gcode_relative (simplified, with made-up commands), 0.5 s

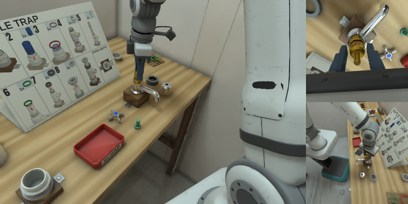R 557 -53 941, 0 0 -100, -92 40 0, 36. Camera 51 268 1332, 59 -47 -65, -53 -84 12

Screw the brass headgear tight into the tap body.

G91 G1 X0.3 Y0.1 Z0.5 A-0.1 B-0.1 C57.2 S36.4
